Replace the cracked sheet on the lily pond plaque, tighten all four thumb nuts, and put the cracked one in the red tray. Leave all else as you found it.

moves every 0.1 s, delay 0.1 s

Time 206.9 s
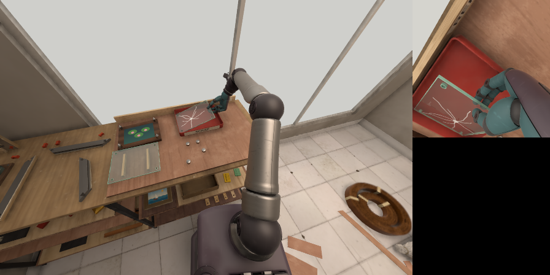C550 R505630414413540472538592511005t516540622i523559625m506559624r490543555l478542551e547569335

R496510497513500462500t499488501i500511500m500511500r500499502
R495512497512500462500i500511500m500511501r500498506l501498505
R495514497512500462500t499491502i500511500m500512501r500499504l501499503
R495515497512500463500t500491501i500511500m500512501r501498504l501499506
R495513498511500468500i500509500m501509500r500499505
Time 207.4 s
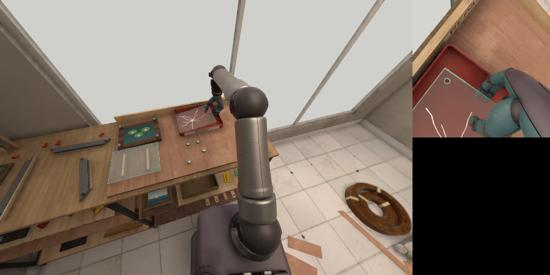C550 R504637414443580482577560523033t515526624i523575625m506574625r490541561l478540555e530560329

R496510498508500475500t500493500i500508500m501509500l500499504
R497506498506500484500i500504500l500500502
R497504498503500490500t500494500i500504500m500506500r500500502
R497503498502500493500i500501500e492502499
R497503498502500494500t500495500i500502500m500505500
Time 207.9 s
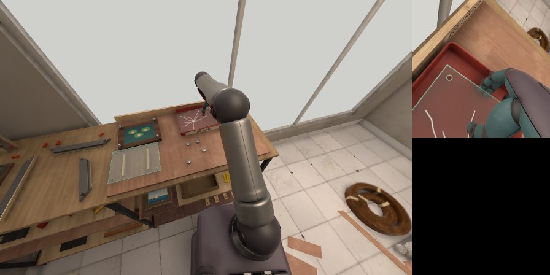C550 R503641413468594490590534527054t515516624i524586625m507585625r490540566l478539559e517559325

R497502498502500495500
R497502498502500496500t500495500i500502500m500503500
R497501498501500497500m500499500
R497500498501500497500t500494500i500503500m499500500
R497500498501500497500
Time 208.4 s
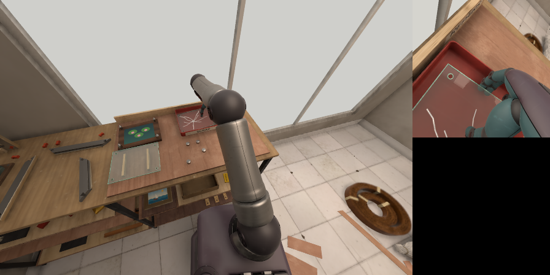C550 R502642413474596492592527528063t515510624i524589625m507588625r490540566l478539559e514559325

R497500498501500497500t500495500i500504500m500502500
R498500498501500496500m500502500
R500500498501500495500t501495500i500505500m500505500
R500501499502500494500
R500501499502500494500t500495500i500506500m500506500
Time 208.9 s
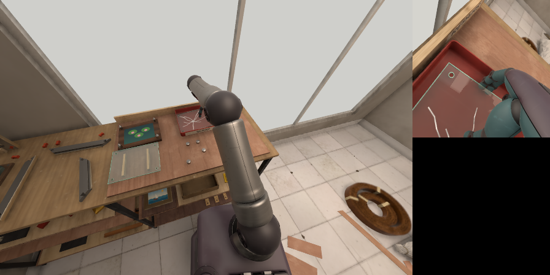C550 R501642413479598494593522528075t515503624i524595625m506593625r490540566l478539559e512560324

R501501499502500494500i500502500m500505500
R501500499502500494500i500498500
R501495498
R500487498t500502500i500494500m500496500
R501474499500500501500t501510501i500495501m500495500r500500499
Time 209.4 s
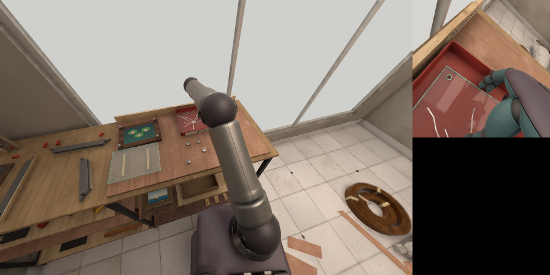C550 R501642413486599496595514528082t515499624i524595625m506598625r490540566l478539559e508561323

R501464499499500503500t501523500i499490501m500488500r500500497l501500498
R502469500t500499500i500499500m500498500r500501500l501500500
Rr500500501
R501491499
R501496499500500501500i500502500m500501500
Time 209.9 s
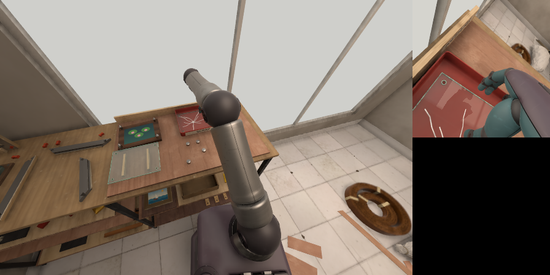C550 R501633413484599495594517528072t515504625i523590625m506591625r490540566l479539559e510558322

Rt500499500
R501499499
hold
hold
R501500499
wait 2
R501498498t500504500i500497500m500498500
R500497496500500501500t501513500i500493500m500493500r500501498l500500498
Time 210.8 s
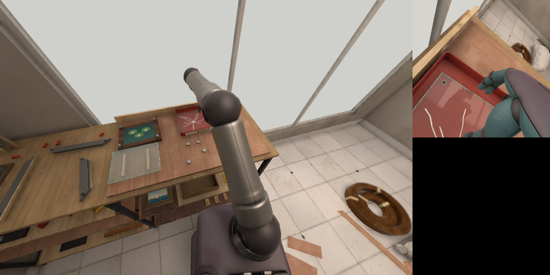C550 R501632413484599495594517528075t515502625i523592625m506592625r490540566l479539559e510558322

R498494494t500504500i500495500m500495500r500501500l500499500
R496493492499500502500t500507500i500495500m500495500r500500499l500500499
R494491491499500502500t499500500i500497500m500497500r500500501l500500501
R494491490499500502500t500508500i500496500m500496500r500500499l500501500
R494490490500500502500t500503500i500495500m500496500r500500501l500500501
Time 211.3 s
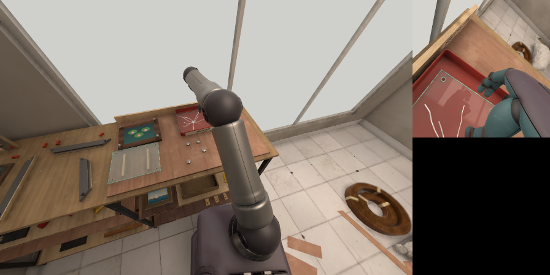C550 R500631411482598494594519528059t515511625i523584625m506585625r490540565l479539559e511556320

R495490489500500502500t500506499m500496500r500500499
R494490488499500503500t501516497i500490499m500491498r500500498l500500498
R493490487499500503500t500503500i500495500m500495500r500500501l500500501
R490491484499500504500t500501501i500495501m500496501l500500501
R487491479499500505500t499499501i500497500m500497501r500500502
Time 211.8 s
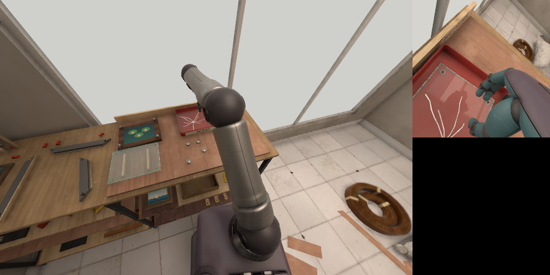C550 R497627407479598494593522528036t516524623i523575625m506576624r490540564l478539558e511553317

R479491469498500507500i500495500m500496500
R472491458497500510500t500504500i500496500m500495500
R463493447496500512500t500503500i500499500m500498500
R458494438495500514500t501512498i500494499m500494499r500500497l501500498
R453496433495500515500t500505499i500497499m500497499r500500499l501500500
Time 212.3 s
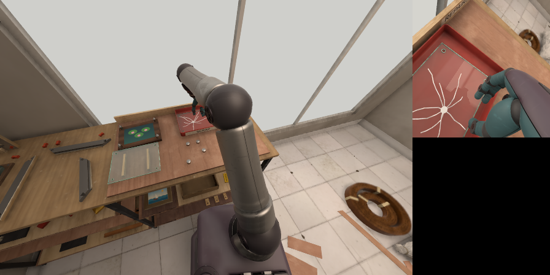C550 R488624395470595491591532527031t515524624i523570625m506571625r490540566l478539560e513547309

R452497430495500516500t501513497i499492499m500493498r500500498l500500498
R452497430495500516500t500500501i500500501m500499500r500500501l500500501
R452498430495500516500t501508498i500496499m500496499r500500499l500500498
R451498430495500517500t499492502i501503501m500502502r500500502l500500501
R452501431495500516500t499493501i501502500m500501501
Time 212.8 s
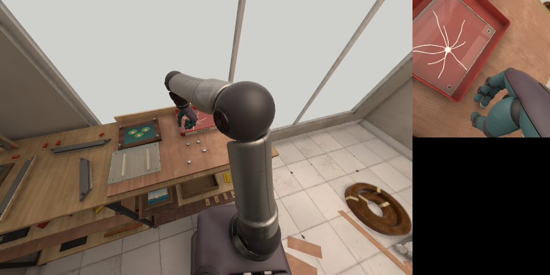C550 R469623370451586486583551525016t516534623i523564625m506565624r490540565l479539559e517538295

R453511434495500515500
R457523442495500513500
R466533459
R477536476498500505500
R487532488
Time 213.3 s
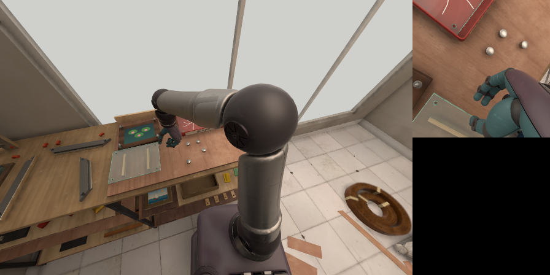C550 R450628347436575481572567521024t515527624i524566625m506566625r490540566l478539559e519535287

R494525494
R497515497
hold
R500502499
hold
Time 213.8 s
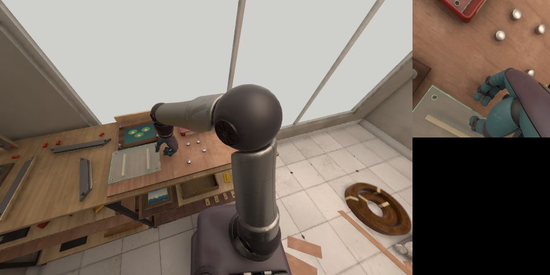C550 R447637344435573481570568521024t515527624i524566625m506566625r490540566l478539559e515536290

hold
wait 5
R496506498
R491513496
R488516495
R488514495
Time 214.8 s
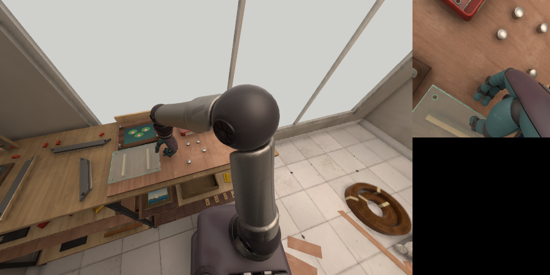C550 R446639343435573481570568521024t515527624i524566625m506566625r490540566l478539559e514537291

R489508495
R489504495
R488501495
R489500496500500502500
R493498497498500507500m501501501
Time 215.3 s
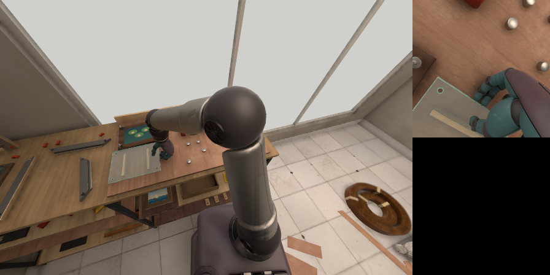C550 R441642342435573481570568521024t515527624i524566625m506566625r490540566l478539559e511538293

R498495498496500514500i500501500
R502493499494500519500t501509498i499497499m500498499r500500499l501500499
R504491500494500521500t502518495i498492498m499493497r500500497l501500497
R505491500494500522500t503526491i498487497m499488495e528497511
R504491501494500522500t502520492i499490497r500500497l501500497
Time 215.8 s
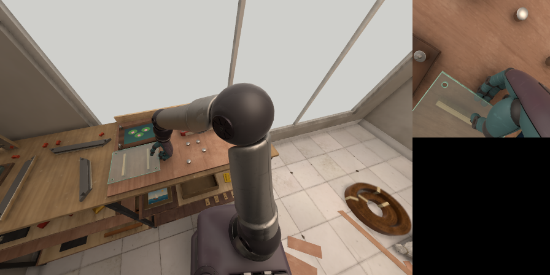C550 R439641341424561477559579517014t516535622i523564624m506564624r490540565l479539558e516538294

R504492501494500522500i499493498m500493497r500500497l501500498
R504493501494500522500t501512494i499492497m500492496r500500497l500500498
R504494500494500522500t502516493i499489497m499488496r500500497l500500498
R503495500493500522500t502514494m499489497r500500497l500500498
R503496500493500522500t501511496i499492498m500492498l500501498
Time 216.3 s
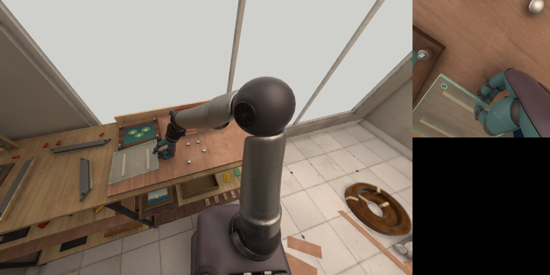C550 R439637341410535473534594510000t516545620i523558623m506558622r490540560l479539554e525538299

R502496500494500520500t501513494r500501498l500501498
R502497500496501515500t502520490i498491497m500491496
R501497499498501510500t503522489i499490496r499501498l500501499
R501497499498500509500t503524488i499488496m499489495r499501499l500501499
R501495498496500512500m499488495
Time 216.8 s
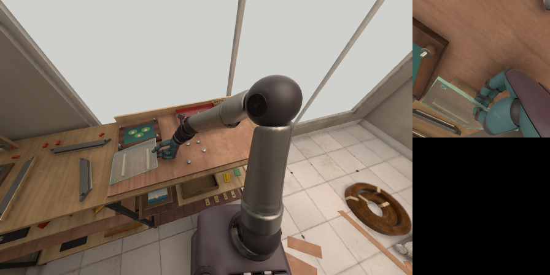C550 R439635341405511472511599503000t516543621i522557624m506557623r490541557l479541552e532541306

R501492499495500516500r500502499l500501499
R501488499495500518500t503525487
R501480500496500516500
R501472500496500513500
R501463499497500510500
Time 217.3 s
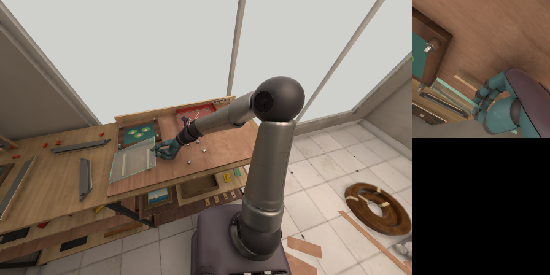C550 R439632341404493472493600498000t516541622i524556624m506556623r490543556l478542551e538544312

R501460499498500507500
R501468499
R501480499
hold
hold
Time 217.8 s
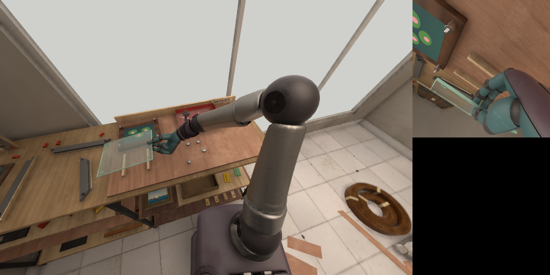C550 R439619341405484472485599495000t517541622i524556624m506556623r490543556l478542551e541541307

Rt503527485m500490495
hold
R501499501
R499499510
R496499522500499501500
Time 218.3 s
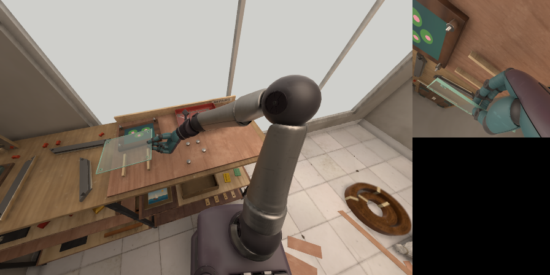C550 R439619341405484472484599495000t517541622i524556624m507557624r490543556l478542551e541541307

R492499542501498501500
R489499559501497500500
R487499571502496499500
R486501576502496499500
R485506576503497498500
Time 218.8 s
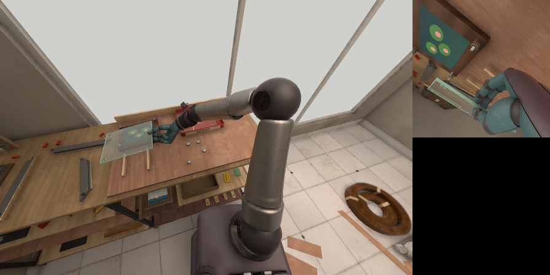C550 R436619357406484469485599496000t517542622i524556624m507557624r490543556l478542551e538548317

R486512573502497498500
R488515562502498498500
R491515548502498498500
R495510530
hold
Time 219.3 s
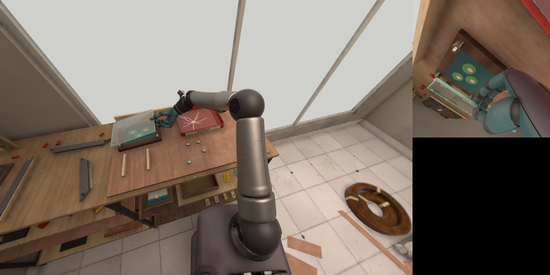C550 R431623383407488465488599498000t517542622i524556624m507557624r490543556l478542551e529564332

hold
hold
Rt503528485
hold
hold
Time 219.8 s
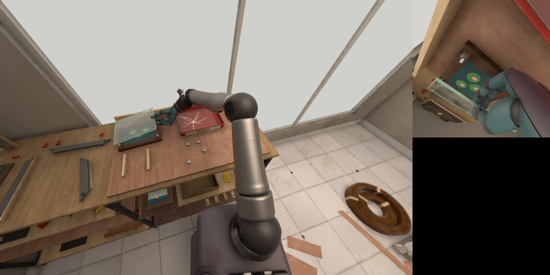C550 R430625387407489464489599499000t517542622i524556624m507557624r490543556l478542551e527568334

R501501499499499500500
R501502500497498499500
R501503500
R501502500498498500500
hold
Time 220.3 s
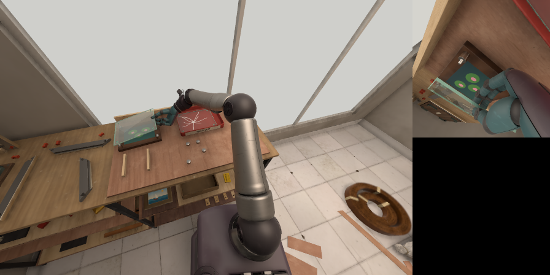C550 R430625387408490463490599497000t517542622i524556624m507557624r490543556l478542551e526569335

hold
R501498499
hold
hold
hold
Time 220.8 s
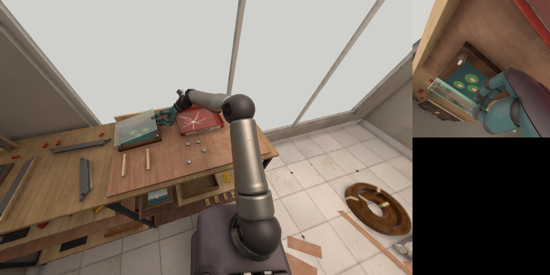C550 R430626387408489462490599496000t517542622i524556624m507557624r490543556l478542551e526570336

R501500499
R501502499t504528484i497489496m498490496
R501503499
R501503499
R501503499
R501504499
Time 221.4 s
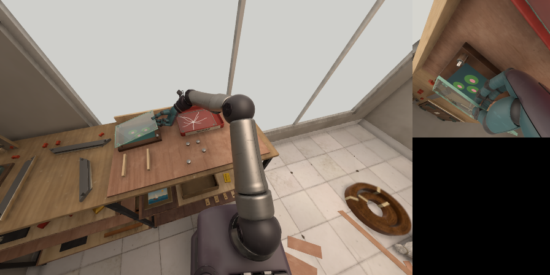C550 R430627387408489462490599496000t517542622i523557625m505556624r490543556l478542551e526570336

R501505499
R501506499
hold
hold
hold
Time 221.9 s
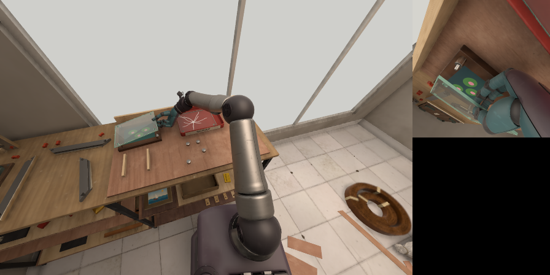C550 R430629387408489462490599496000t517542622i523557625m505556624r490543556l478542551e526571336

hold
R501494499500500500500
R501489499
R501485499
R501484499
R501487499
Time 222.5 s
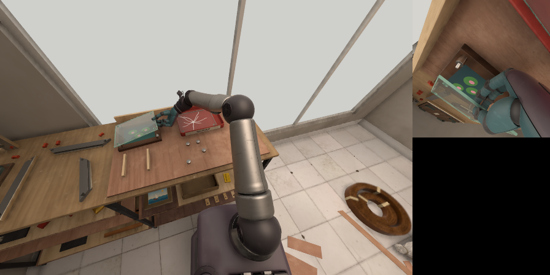C550 R430627387408490462491599496000t517542622i523557625m505556624r490543556l478542551e526570336

hold
Rt503528484
hold
hold
R501500499503501501500
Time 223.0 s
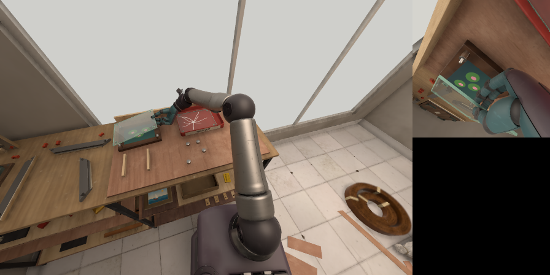C550 R430624387408490462491599496000t517542622i523557625m505556624r490543556l478542551e526569335

R501501499505502501500
R501502498507503501500
R502502498507504501500
hold
hold
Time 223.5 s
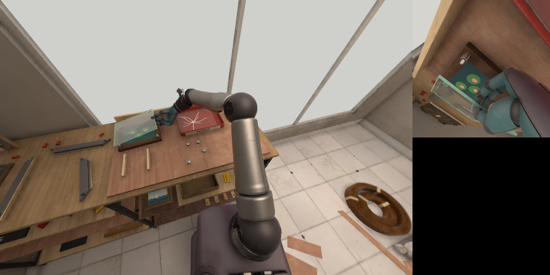C550 R430625387407492464490599502000t517542622i523557625m505556624r490543556l478542551e527567334

hold
hold
hold
R500501499t502528484
R500502499500501500500
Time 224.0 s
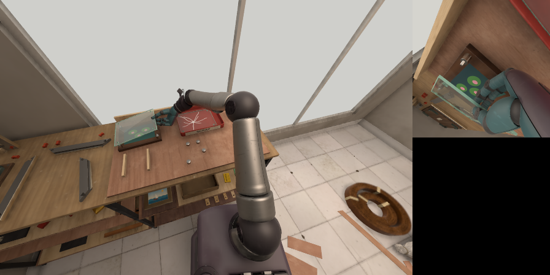C550 R430626387407492465490599505000t517542622i523557625m505556624r490543556l478542551e527566333

R500504499
R500504499
R501503499
R501504499
R501505499
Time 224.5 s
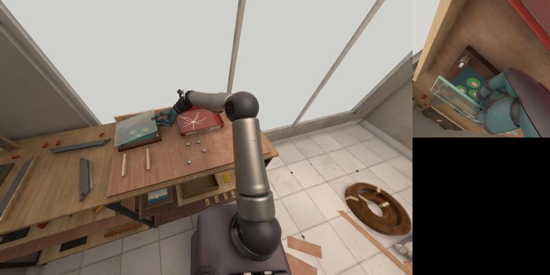C550 R430627387406493466491599505000t516543622i523557625m505556624r490543556l478542551e527566333

R501506499
hold
hold
hold
hold
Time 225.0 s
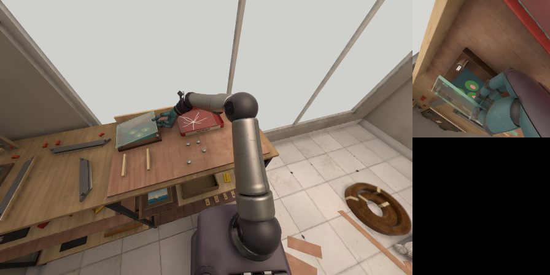C550 R430629387406493466491599505000t516543622i523557625m505556624r490543556l478542551e527567334

R501497499500500498500t501521489i499490496m500493497
R501495500499500495500t500508497i500497499m500498499
R501495500500501489500t500499500i500501500m500501500
R501497500501501483500
R501501500503501478500t500498500i500503500m500503500
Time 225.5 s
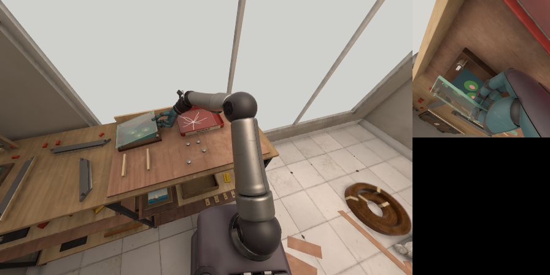C550 R430629387406497466495600505001t516541622i523558625m505557624r490543556l478542551e525566333

R501503499504501476500t500499500i500501500m500501500
R500504499505501476500t500491500i500507500m500507500r500499502l500499501
R500504499506500477500t499490501i500508500m501508500l500498504
R499503499507500478500t499490502m501509501r500498506l501497504
R499505499508500479500t499494502i501503500m502506501r500499504l501498505
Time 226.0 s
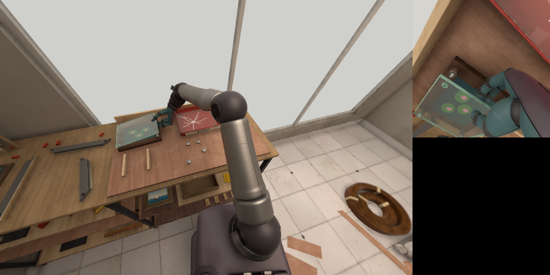C550 R430631388409526468525596509016t516534622i523565625m505565624r490542558l478541552e516562327

R498505498508500479500i501501500l501500503
R498505498508500481500m500499500r500500502l500500503
R499506498507500483500t500499500i500499500m500496500r500500502l500500503
R499506499506501485500r500500502l500500502
R499506499505501487500i500498500m500497500r500500502l501500502
